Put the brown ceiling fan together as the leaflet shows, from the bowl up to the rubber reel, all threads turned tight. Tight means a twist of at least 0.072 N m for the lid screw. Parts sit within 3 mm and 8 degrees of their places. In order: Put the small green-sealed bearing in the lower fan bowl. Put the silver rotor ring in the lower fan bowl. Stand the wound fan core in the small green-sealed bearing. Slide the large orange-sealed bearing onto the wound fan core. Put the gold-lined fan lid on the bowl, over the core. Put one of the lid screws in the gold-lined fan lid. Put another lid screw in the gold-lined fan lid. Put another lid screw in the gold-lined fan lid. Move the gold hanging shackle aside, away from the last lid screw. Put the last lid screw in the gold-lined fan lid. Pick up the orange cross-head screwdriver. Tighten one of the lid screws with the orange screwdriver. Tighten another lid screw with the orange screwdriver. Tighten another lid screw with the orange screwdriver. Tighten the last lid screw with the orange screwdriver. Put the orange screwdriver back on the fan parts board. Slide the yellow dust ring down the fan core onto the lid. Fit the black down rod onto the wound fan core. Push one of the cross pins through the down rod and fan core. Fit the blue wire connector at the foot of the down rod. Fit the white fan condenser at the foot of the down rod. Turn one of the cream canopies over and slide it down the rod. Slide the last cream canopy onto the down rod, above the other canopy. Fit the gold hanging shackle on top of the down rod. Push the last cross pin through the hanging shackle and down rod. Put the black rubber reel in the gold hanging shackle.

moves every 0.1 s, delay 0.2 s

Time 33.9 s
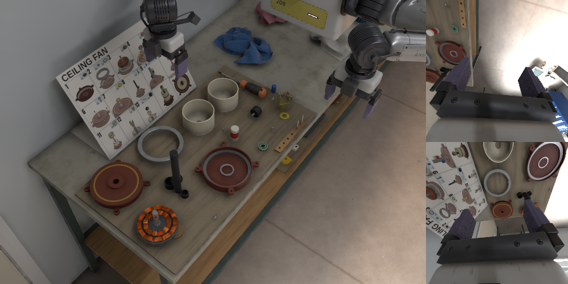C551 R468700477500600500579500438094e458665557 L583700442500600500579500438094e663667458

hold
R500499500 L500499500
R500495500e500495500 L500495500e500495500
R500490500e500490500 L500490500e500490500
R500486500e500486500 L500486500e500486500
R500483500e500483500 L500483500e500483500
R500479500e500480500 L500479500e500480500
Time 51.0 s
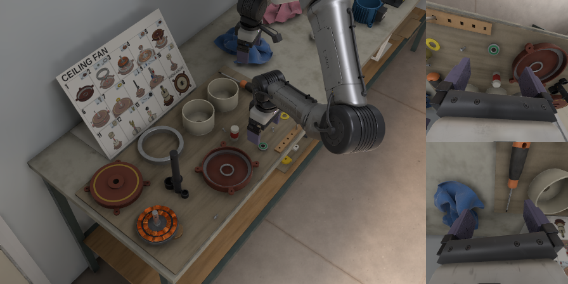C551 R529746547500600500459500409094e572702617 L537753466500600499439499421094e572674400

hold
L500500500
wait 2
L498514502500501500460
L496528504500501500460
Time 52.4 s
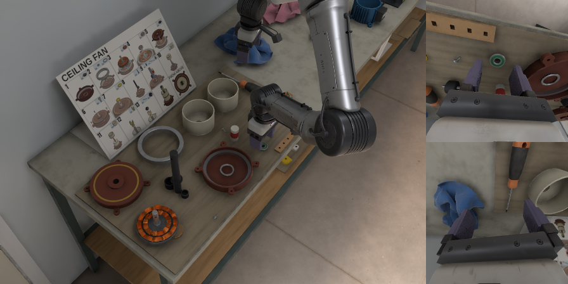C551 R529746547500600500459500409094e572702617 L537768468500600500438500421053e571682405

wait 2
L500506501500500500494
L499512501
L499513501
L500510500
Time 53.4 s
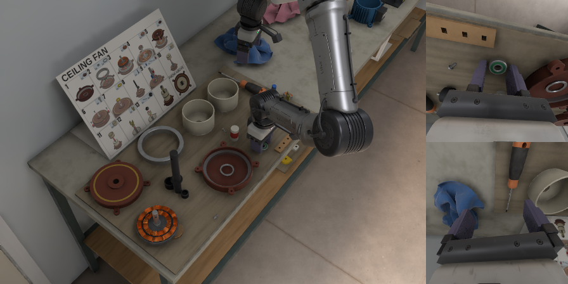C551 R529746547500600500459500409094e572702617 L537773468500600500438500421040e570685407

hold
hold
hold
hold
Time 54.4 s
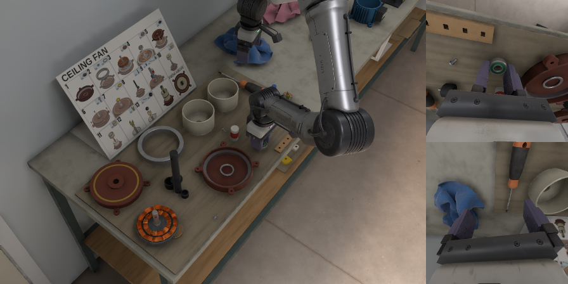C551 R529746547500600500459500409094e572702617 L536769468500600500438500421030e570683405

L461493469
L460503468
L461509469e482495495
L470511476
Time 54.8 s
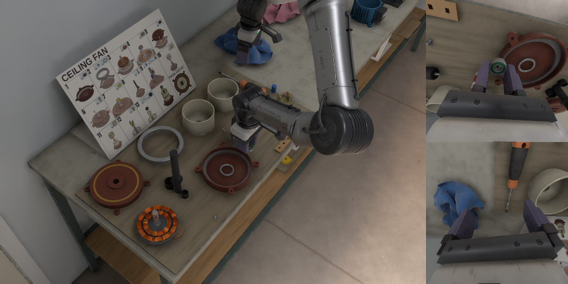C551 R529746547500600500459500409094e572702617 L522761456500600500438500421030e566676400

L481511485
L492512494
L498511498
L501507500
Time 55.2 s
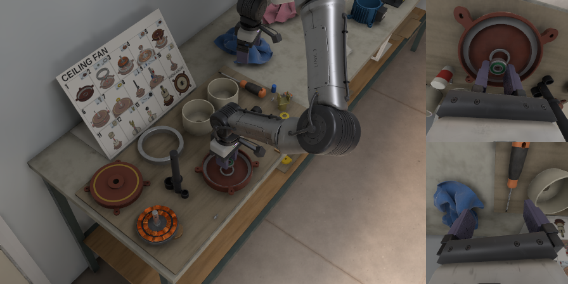C551 R529746547500600500459500409094e572702617 L509765446500600500438500421030e559675399

L501502500
hold
L500500500
hold
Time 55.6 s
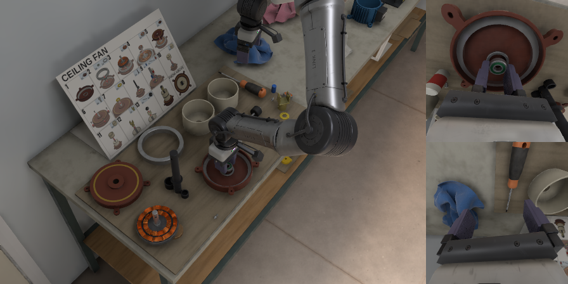C551 R529746547500600500459500409094e572702617 L508769445500600500438500421030e559677400

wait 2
L500503500
L500506500
L500508501
L500507501
L500505500
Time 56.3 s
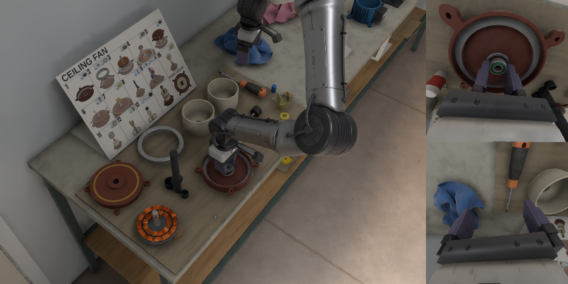C551 R529746547500600500459500409094e572702617 L508770445500600500438500421030e559677400

L500503499
hold
hold
L500501500500500500510
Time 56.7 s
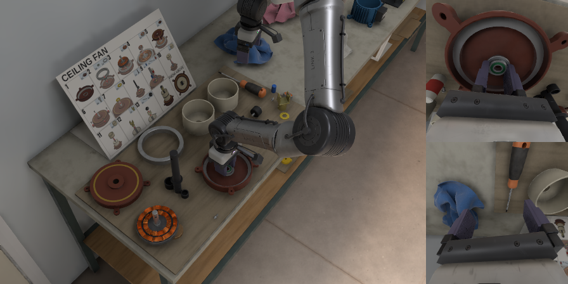C551 R529746547500600500459500409094e572702617 L508772445500600500438500421030e558679401

L500501500500500500509
hold
hold
hold
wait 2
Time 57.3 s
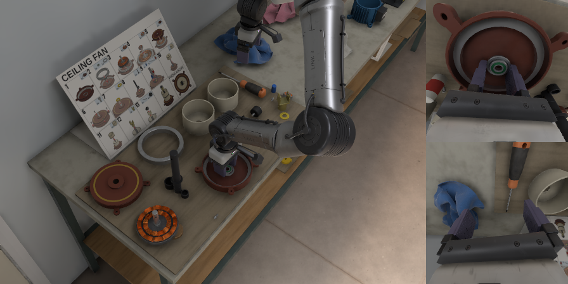C551 R529746547500600500459500409094e572702617 L508772445500600500438500421039e558679401

hold
L500491500
L498482500
L488480504
L476484510
L462490518
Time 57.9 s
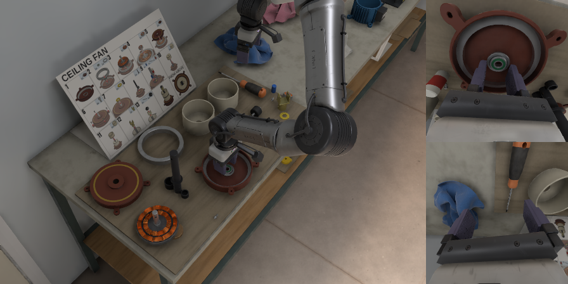C551 R529746547500600500459500409094e572702617 L508769445500600500438500421039e559677400

L453496521500500500540
L450498522500500500540
L449499522500500500540
L449499523500500500540
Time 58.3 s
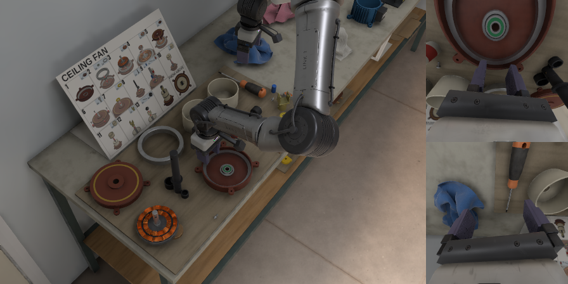C551 R529746547500600500459500409094e572702617 L493764452500600500438500421039e549682404

L450499523500500500538e458512523
L454499521e460508523
L459500517
L475505511
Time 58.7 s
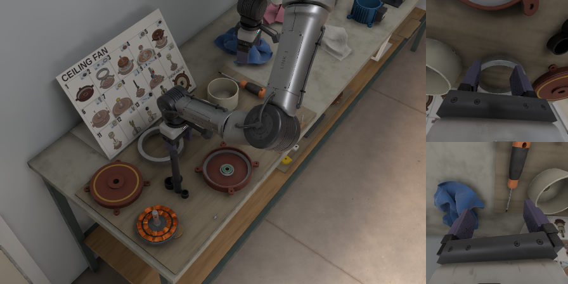C551 R529746547500600500459500409094e572702617 L473763461500600500438500421057e530689414

L489510506
L498510501
L500507499
L500504500
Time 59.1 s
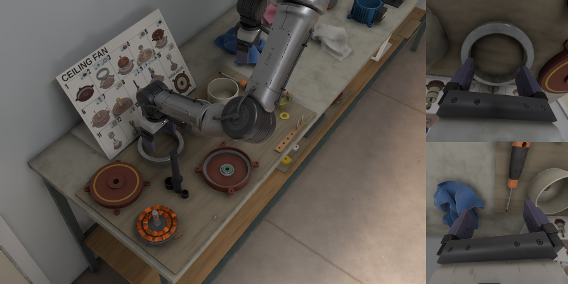C551 R529746547500600500459500409094e572702617 L458765467500600500438501421081e520692421

hold
hold
hold
hold
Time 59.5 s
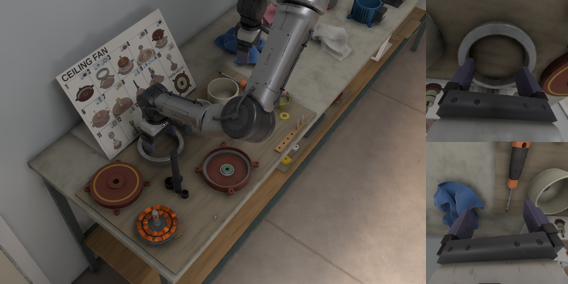C551 R529746547500600500459500409094e572702617 L458768467500600500438500421081e520693422

L500506500
L500513500
L500516501
L500514500
L500509499
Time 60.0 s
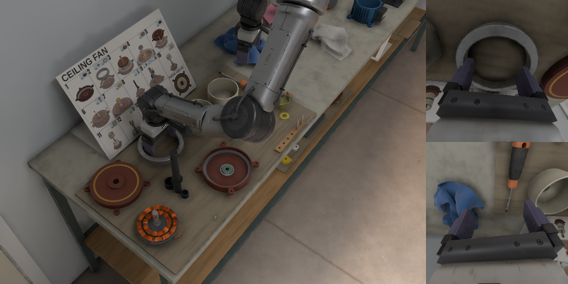C551 R529746547500600500459500409094e572702617 L458770467500600500438500421081e520694423

L500503500500500501512
hold
hold
hold
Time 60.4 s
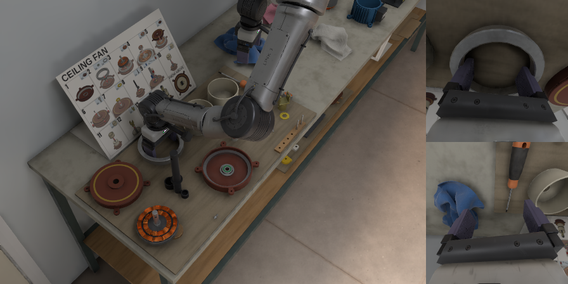C551 R529746547500600500459500409094e572702617 L458774467500600500438500421081e520695425

hold
L500500500
hold
hold
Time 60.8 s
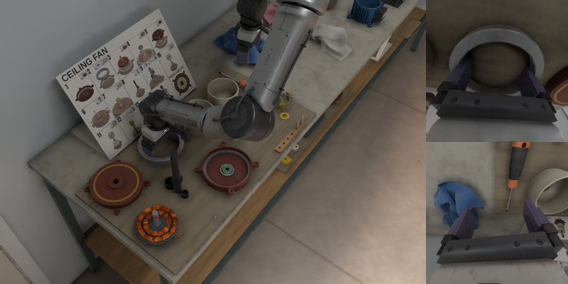C551 R529746547500600500459500409094e572702617 L458774467499600500438500421091e520695425

L502491499
L506481497
L517471491500500500500
L529467485
L538469482
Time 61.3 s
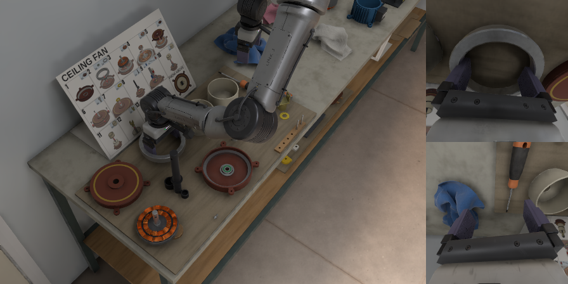C551 R529746547500600500459500409094e572702617 L460771467499600500438500421091e522694423

L542475481
L545487480
L547497478
L550503477
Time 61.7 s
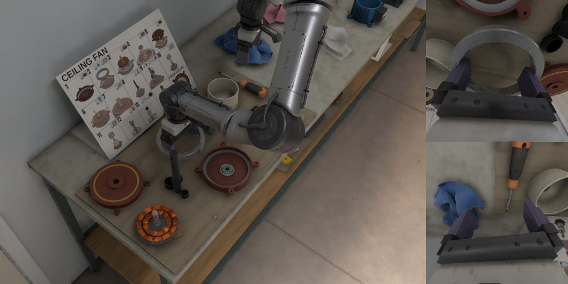C551 R529746547500600500459500409094e572702617 L477757459499600500438500421091e535686410

L550505477
L547506478
L542507480
L529508487e516486492
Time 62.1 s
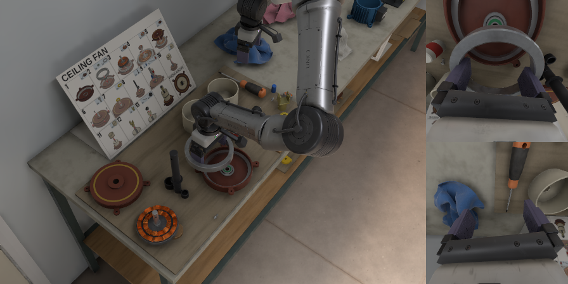C551 R529746547500600500459500409094e572702617 L499760449499600500438500421091e552678401

L514509493
L503508497
L501506500
L501503500
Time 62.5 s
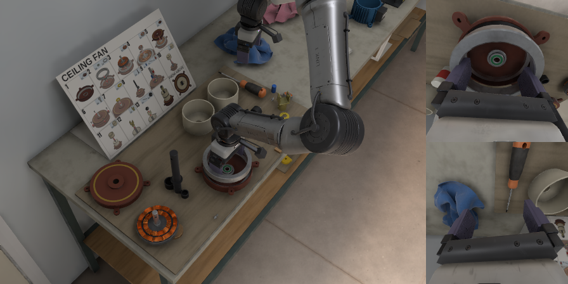C551 R529746547500600500459500409094e572702617 L510763444499600500438500421091e560673397

L500500499
hold
hold
hold
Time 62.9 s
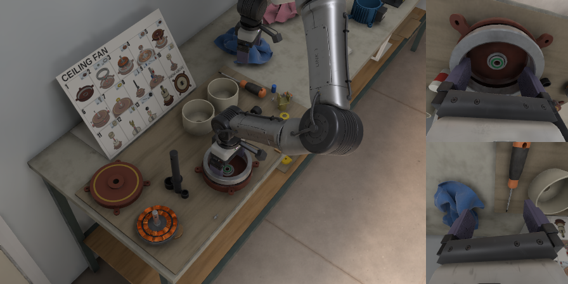C551 R529746547500600500459500409094e572702617 L510766444500600500438500421091e560674398

L499501500
L499504500
L500506500
L500506500
L500506500
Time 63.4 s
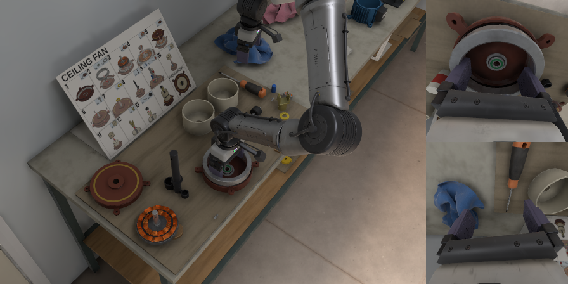C551 R529746547500600500459500409094e572702617 L510767444500600500438500421091e560675398

L499506500
L500503499
L500500499
hold
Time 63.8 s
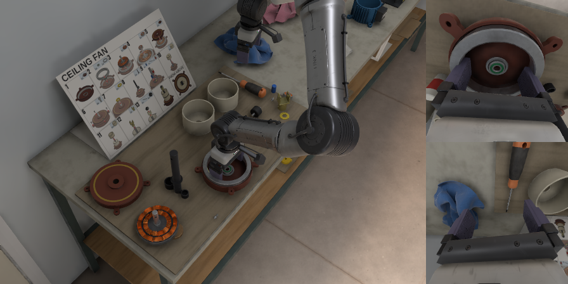C551 R529746547500600500459500409094e572702617 L510771444500600500438500421091e560677400

hold
L500499500500500500490
hold
hold
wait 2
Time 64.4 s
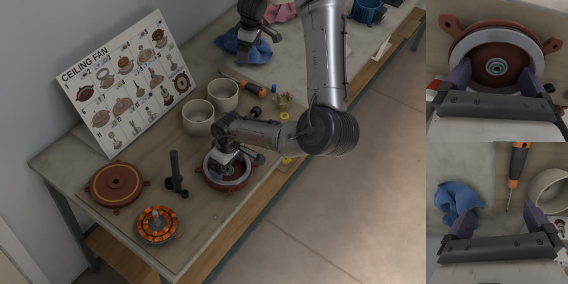C551 R529746547500600500459500409094e572702617 L510771444500600500438500421091e560677400

hold
L500490499
L499481497
L495478486500503500500
L489480475500506500500
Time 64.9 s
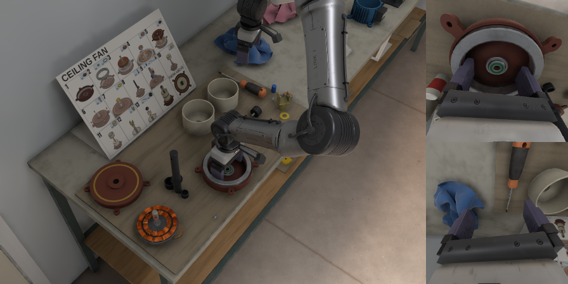C551 R529746547500600500459500409094e572702617 L510769444500600500438500421081e560676399

L484482463500508500500
L480485455500510500460
L474487455500512500460
L468487461500512500460
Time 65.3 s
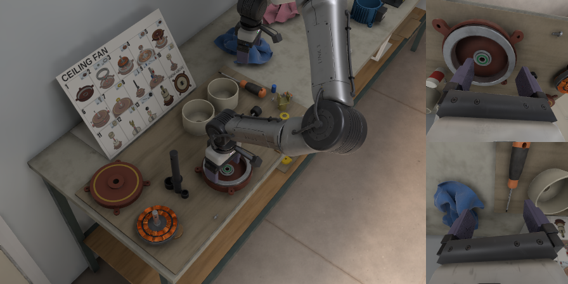C551 R529746547500600500459500409094e572702617 L505760434499600500432500427081e561667395

L461487466500511500500
L457487470500511499460
L455486472500511499466
L454486473499511500500
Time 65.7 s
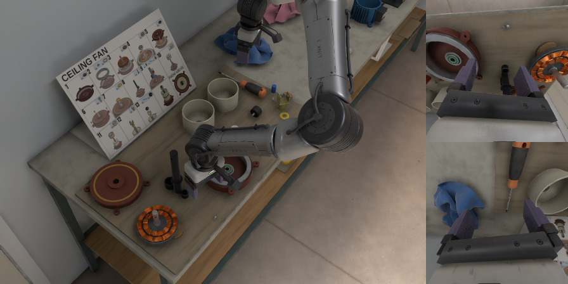C551 R529746547500600500459500409094e572702617 L492754416500600500420500440070e556663393

L454486473499511501500
L457488474500511500500e468501506
L467494480500509500500
L479500487499505500500
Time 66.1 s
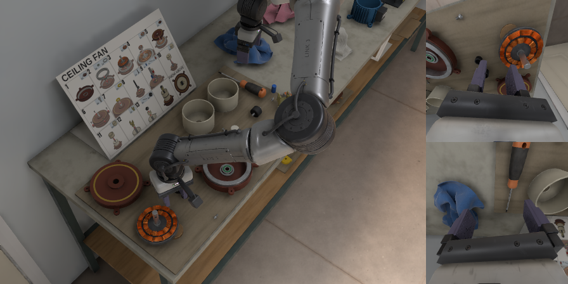C551 R529746547500600500459500409094e572702617 L474749405500600500412500452038e544665394

L491507494499502500500
L498510499
L500507500
L501503500
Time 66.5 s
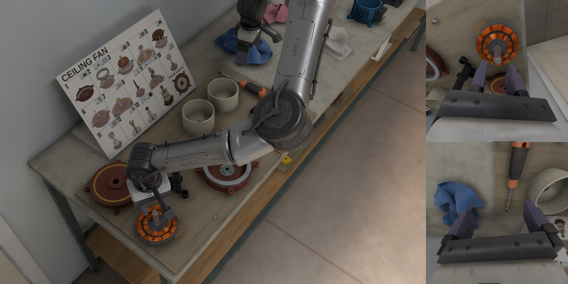C551 R529746547500600500459500409094e572702617 L461747397501600500407501462036e535666397

hold
hold
hold
hold
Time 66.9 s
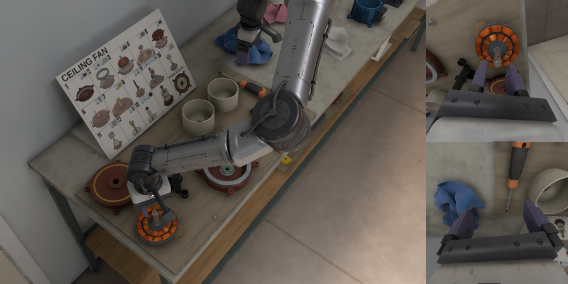C551 R529746547500600500459500409094e572702617 L461750397500600500407500462036e534667397

hold
L500506500501501500494
L500514500
L499520501
L499523501
L500520500
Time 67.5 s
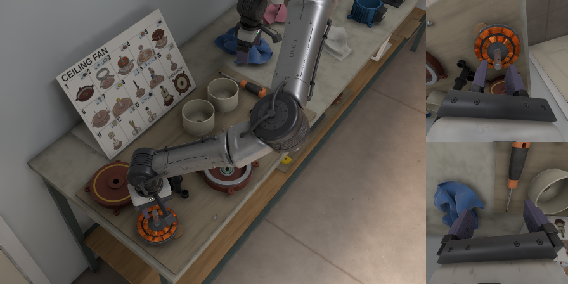C551 R529746547500600500459500409094e572702617 L461751397501600500407501463035e534668398

L500515500
L500508500
L500503500
hold
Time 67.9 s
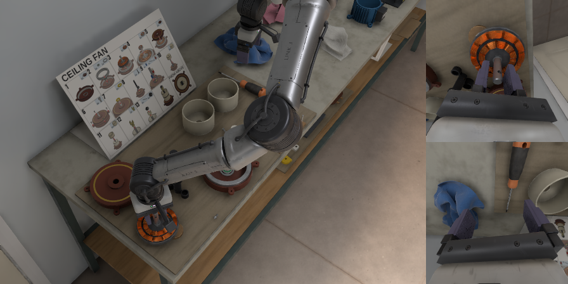C551 R529746547500600500459500409094e572702617 L461761397501600501407501463030e531673401

hold
L500500500500500501470
hold
hold
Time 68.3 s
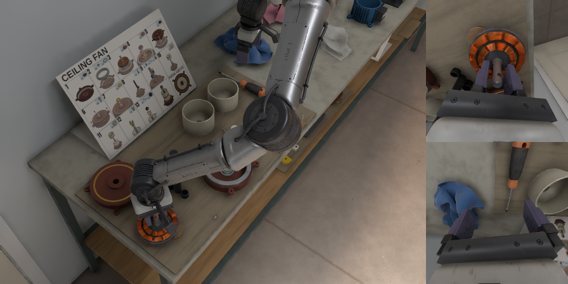C551 R529746547500600500459500409094e572702617 L461762397500600500407501463030e531673402

hold
hold
hold
hold
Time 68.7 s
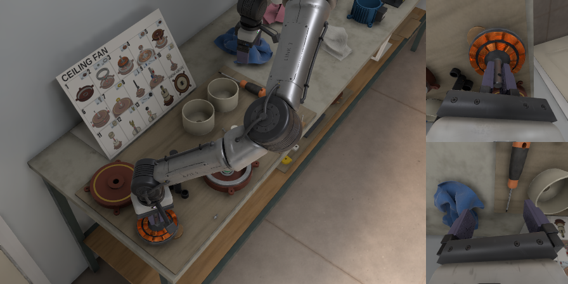C551 R529746547500600500459500409094e572702617 L461762397500600500407500463014e531673402

hold
L502491501
L507483503500502500500
L520475505500508500500
L534470508499512500500
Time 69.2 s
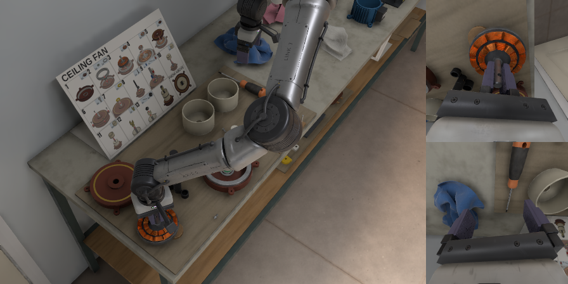C551 R529746547500600500459500409094e572702617 L462761397500600501407500463014e532673401

L545473513499515500500
L547479518500516500500
L544486526500517500500e531478489
L541491532500517500500e524483493
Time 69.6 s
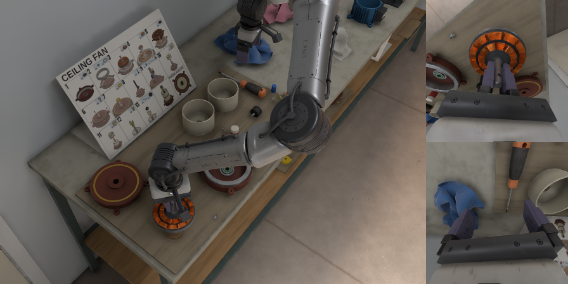C551 R529746547500600500459500409094e572702617 L476752402500600500402500479014e546664394

L539494536501517500500e521489496
L538495538501517500500e517494499
L533496542500516500500e510499501
L526496546500516500500e503504502
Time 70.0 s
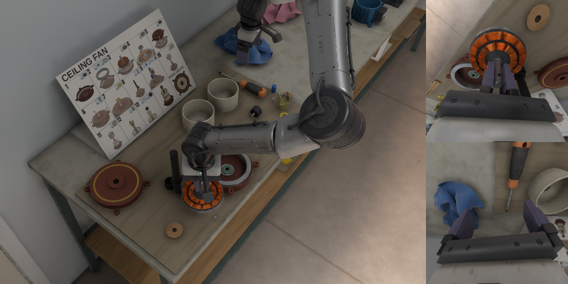C551 R529746547500600500459500409094e572702617 L494749416500600500400500505014e558657391

L520497548501516500500e498511504
L517498544500515500500e494513505
L512501531500510500500e494512505
L505505516501505500500
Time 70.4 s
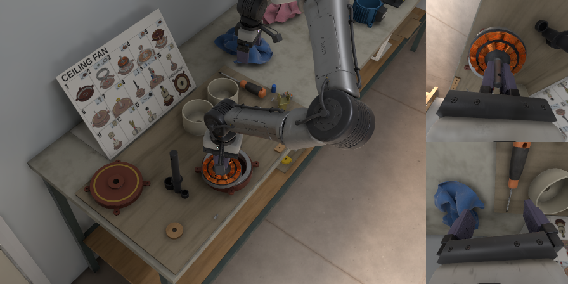C551 R529746547500600500459500409094e572702617 L507749436500600500404500530014e561659391

L502506505500502500500
L500504500
L500501499
hold
